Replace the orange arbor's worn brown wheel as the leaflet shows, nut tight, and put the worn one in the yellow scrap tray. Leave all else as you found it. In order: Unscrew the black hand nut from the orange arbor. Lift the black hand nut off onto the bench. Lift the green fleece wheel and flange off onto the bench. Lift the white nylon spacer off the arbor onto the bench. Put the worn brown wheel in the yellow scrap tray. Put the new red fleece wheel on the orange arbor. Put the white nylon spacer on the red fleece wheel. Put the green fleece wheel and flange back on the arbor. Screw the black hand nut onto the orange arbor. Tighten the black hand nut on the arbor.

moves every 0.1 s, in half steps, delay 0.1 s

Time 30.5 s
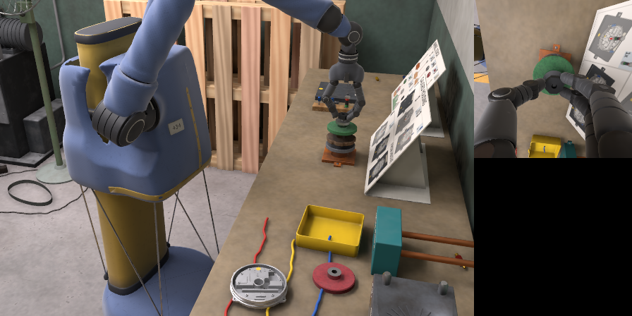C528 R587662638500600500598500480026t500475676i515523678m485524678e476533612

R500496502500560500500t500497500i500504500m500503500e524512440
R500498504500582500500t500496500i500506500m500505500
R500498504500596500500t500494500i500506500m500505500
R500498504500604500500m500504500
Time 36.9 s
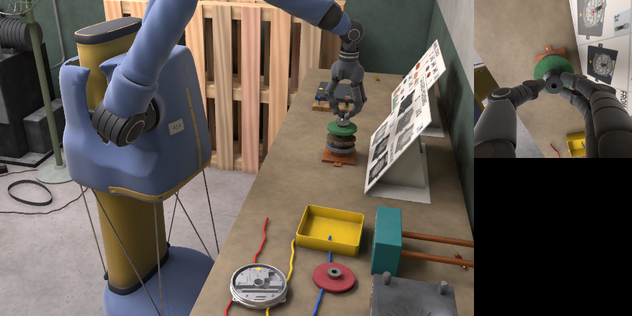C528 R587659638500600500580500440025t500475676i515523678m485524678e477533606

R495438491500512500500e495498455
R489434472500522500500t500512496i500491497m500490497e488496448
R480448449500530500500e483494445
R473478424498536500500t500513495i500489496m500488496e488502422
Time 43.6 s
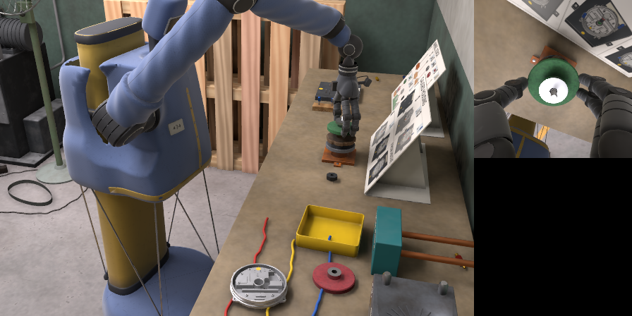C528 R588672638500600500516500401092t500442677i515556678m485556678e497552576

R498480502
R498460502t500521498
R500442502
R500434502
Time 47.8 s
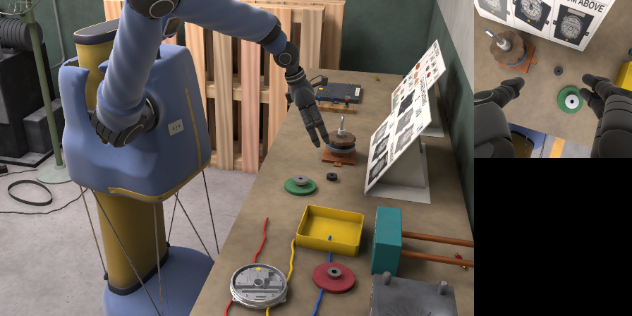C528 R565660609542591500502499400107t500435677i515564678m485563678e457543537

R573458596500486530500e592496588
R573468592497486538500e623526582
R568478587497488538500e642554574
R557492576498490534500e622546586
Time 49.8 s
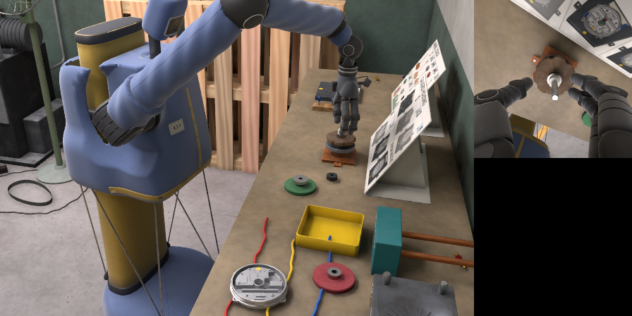C528 R587674638500600500517500401060t500455677i515538678m485537678e503560569

R500508502t500512500i500488500m500488500
R498506504t500512500i500495500m500495500
Rt500512500i500495500m500495500
R500500502t500502499
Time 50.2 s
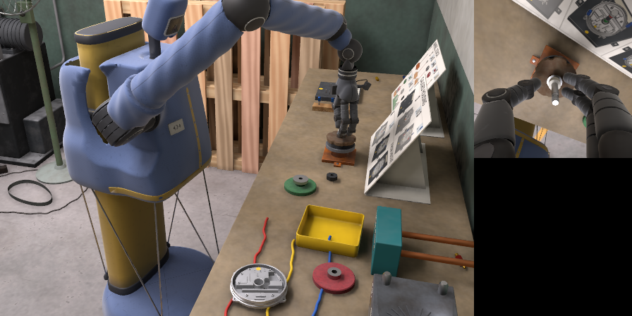C528 R587676638500600500517500401035t500470677i515528678m485528678e504561569

Rt500506498i500491498m500491498
Rt500503499i500498499m500498499
Rt500511498i500495498m500495498
Rt500503501i500498501m500498501
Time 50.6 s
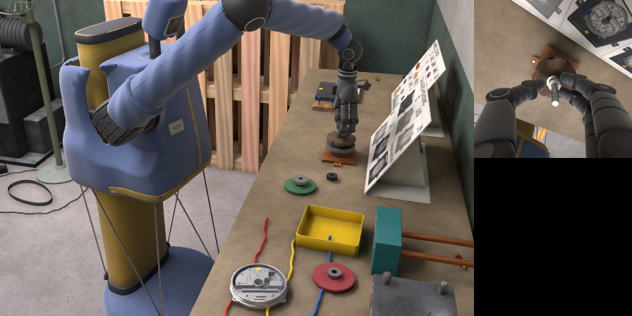C528 R588676638500600500517500401024t500476675i515522677m485522677e504561569

Rt500508501i500491501m500491501
Rt500498501i500502501m500502501
Rt500504499i500498499m500498499
Rt500508497i500496498m500495498
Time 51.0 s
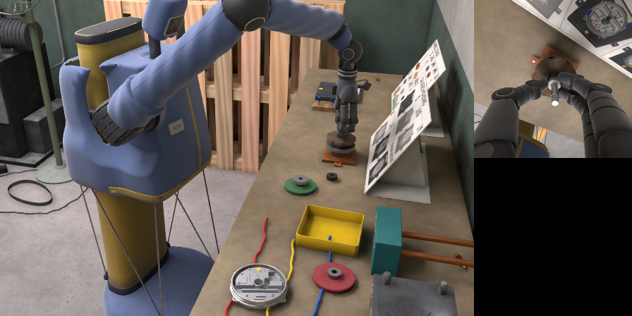C528 R588676638500600500517500401018t500479676i515519677m485520678e504561569

Rt500510497i500493498m500492498
R498496502
R498488502t500505498i500497499m500494498
R500476502
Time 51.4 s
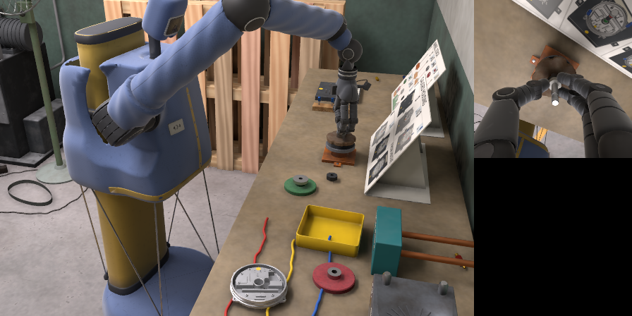C528 R587675638500600500517500401012t500482675i515516677m485518678e504560569

R500456502
R500438502
R500428504
R498428504
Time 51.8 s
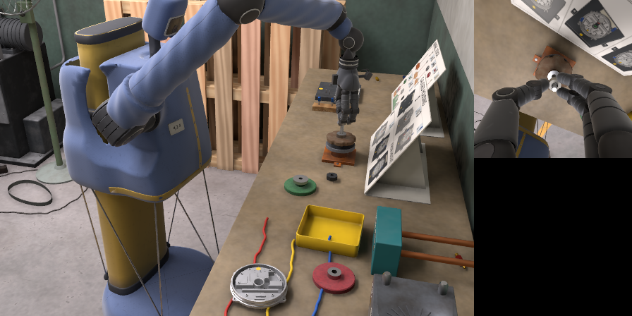C528 R587663638500600501517501401013t500482675i515516677m485518677e499555571

R494432501
R482442498
R455468492498502500500
R427500485
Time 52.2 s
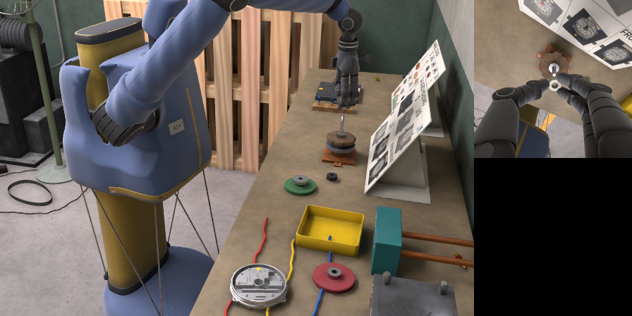C528 R582651637501600500516500401012t500482675i515516676m485518677e492549571

R412538481
R410568481i500498500m500493498
R424588482
R435600488500502502500t500507498e515540443
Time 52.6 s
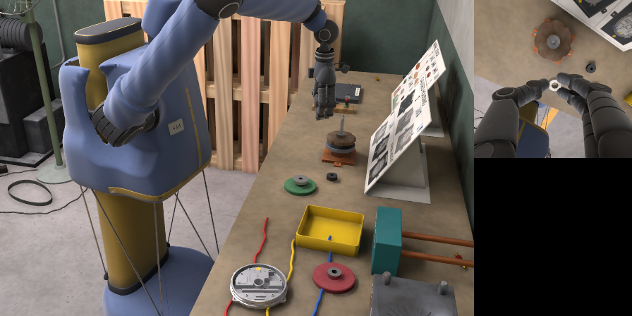C528 R564665632501600500516499401012t500482675i515515677m485518678e488553554

R452606494t500508498i500496499m500491497e527546459
R466608496t500508497e538552468
R482596498t500509497i500495498m500490497e539550479
R492574501e534542486
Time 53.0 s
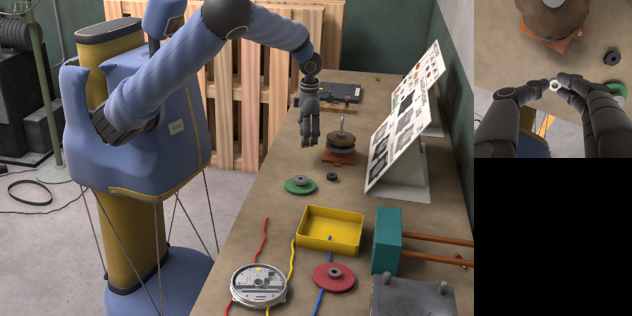C528 R556689631500600499515499401012t500483675i515516677m485518678e495563548

R496554501i500495498e527534491
R498536502e519524494
R500520504t500507497i500496499m500491497e513516496
R498512504t500505498i500498499m500493497e508512497
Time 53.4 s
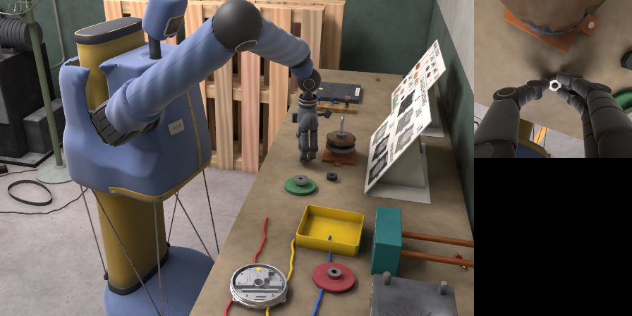C528 R556698631500600500515500401012t500483676i515515677m485518678e500568547

R498506502e504506497
Rt500506498
R500502502t500508497i500496499m500492497
Rt500509497m500491497
Rt500507498m500493498
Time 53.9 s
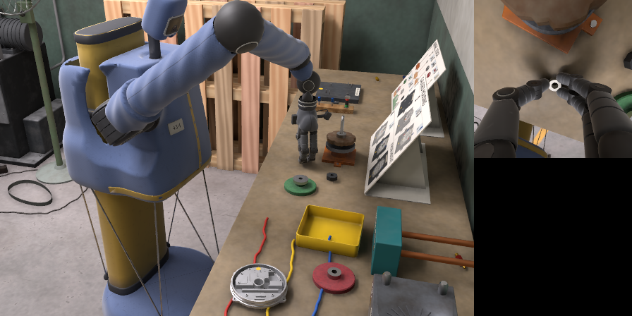C528 R556699631500600500515500401012t500482676i515515677m485518677e500568547

R500500502t500502499i500499499m500498499
Rt500499500i500501500m500501500
R500498502t500498500i500503500m500502500
R500496502t500496500i500504500m500503500
R500486504t500495500i500505500m500504500
R500472504t500490501i500510501m500509501
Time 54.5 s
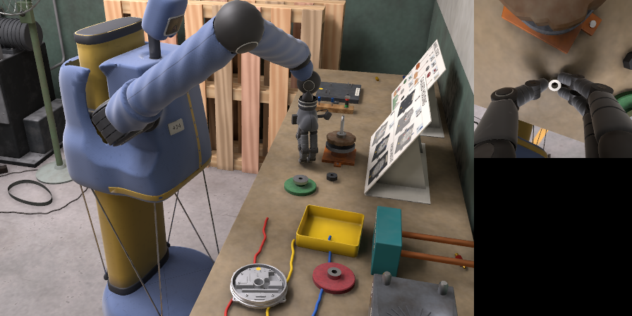C528 R556698631500600500515500401020t500478676i515519677m485521677e499568547

R500450504501500490500i500509501
R500428502502500480500i500507501
R506406503506500470500t500497500e429456469
R513394508506500465500m500501500e421454468
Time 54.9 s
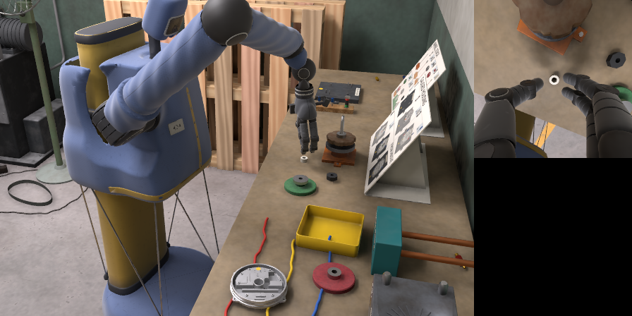C528 R557683631514599502515500401036t500470677i515528678m485529678e488560543

R527392509506500465500e430462477
R541394511503500472500
R556400517501498492500
R570412521499498512500i500501500
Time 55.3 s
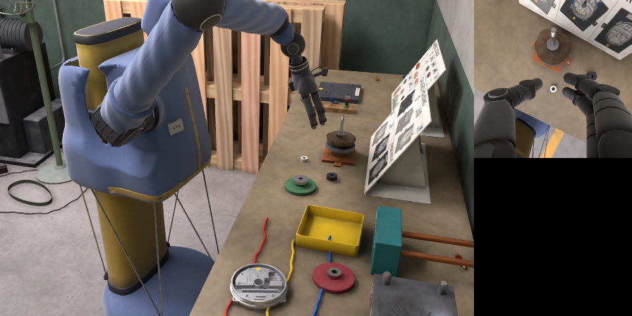C528 R566659633532595505516500401037t500469676i515529678m485529678e477552543

R582434522495500526500
R586456523494500532500
R576492522494500532500
R556528517495500528500
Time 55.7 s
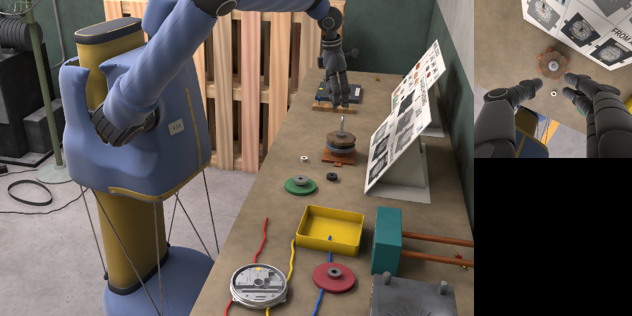C528 R583650637510599502516501401038t500469676i515529678m485529678e490550564

R531552510496500520500
R510562503497500510500e539526525
R498564502
R496564501498500500500
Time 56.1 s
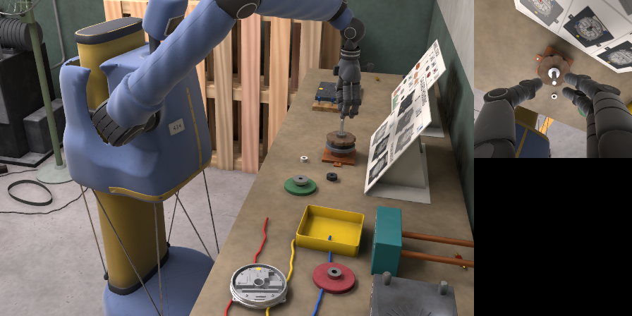C528 R587663638500600500516500401038t500469676i515529678m485529678e499555571

R498562502
R500560504
R500548502
R500532502
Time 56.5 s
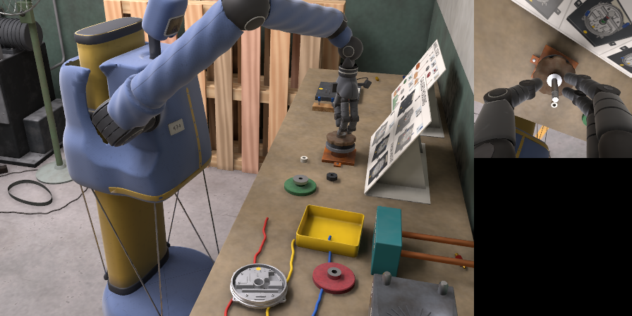C528 R588676638499600500517500401038t500469676i515529678m485529678e505562569

R498520502
R498512502
R498506504
hold
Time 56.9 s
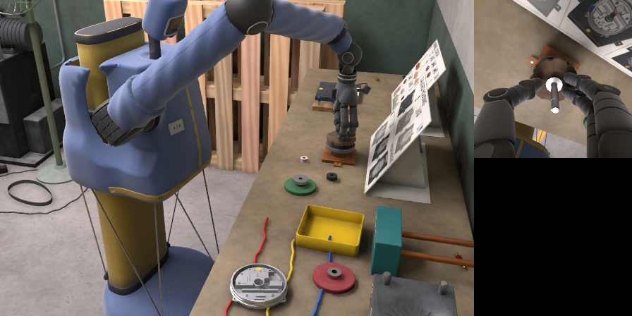C528 R588679638500600500516500401038t500469676i515530678m485529678e506563568

hold
Rt500507500i500493500m500493500
Rt500511500i500489500m500488500
Rt500511500i500489500
Rt500502500i500499500m500499500
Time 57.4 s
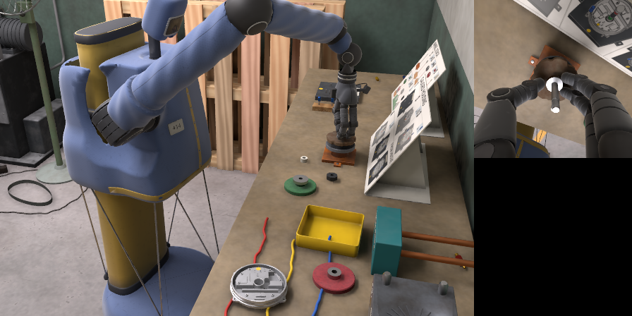C528 R588679638500600500516500401023t500476677i515522678m485523678e506563568

Rt500506497i500496498m500495498
Rt500514494i500491496m500489496
R498502502t500516493i500488495m500487495
R498492502t500517494i500487496m500485496
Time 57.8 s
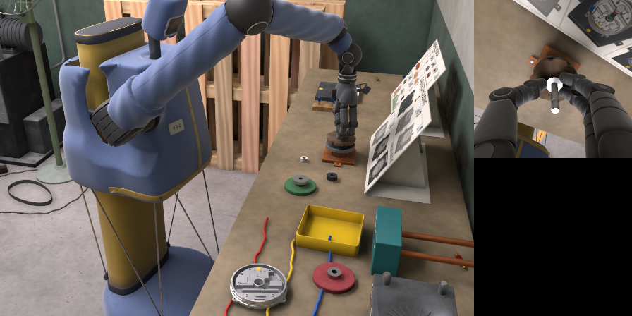C528 R588679638500600500516500401021t500478675i515520677m485522677e506563568

R498474504
R498450504
R498434504m500486495
R500430502
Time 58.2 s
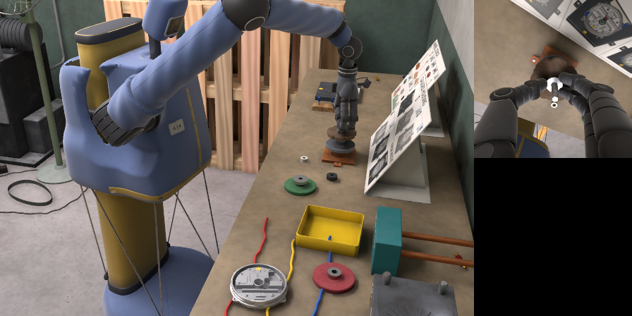C528 R587670638500600500516500401020t500479675i515520677m485522678e502559569

R500430502
R500430504
R498432500500502498500
R495438491501502494500
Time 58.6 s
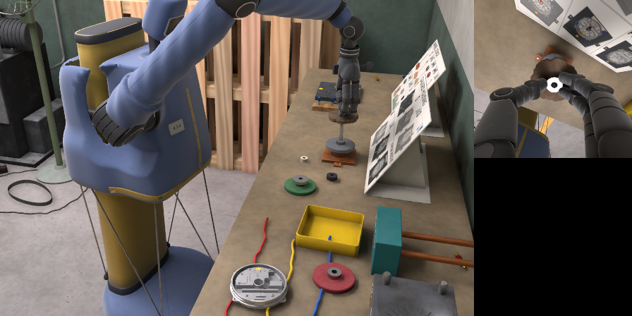C528 R587655638501600500516500401020t500478676i515519677m485522678e496552572

R492450471502506486500e454472468
R483466443503510476500e435478421
R475480422504512468500e426492384
R473490408504514464500e419504371
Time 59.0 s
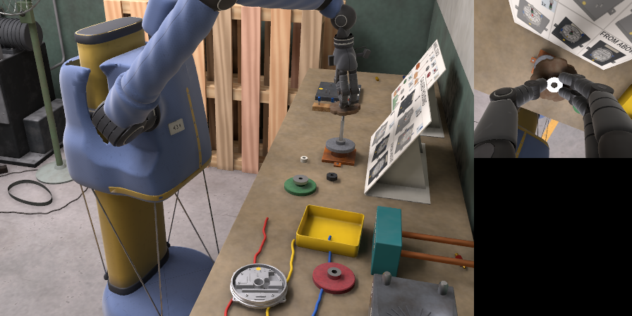C528 R585647626518598501509500400020t500478676i515519677m485522678e482547557

R471496406502514464500
R470500402501516462500
R469504393498516464500
R467508389499518476500e420522412
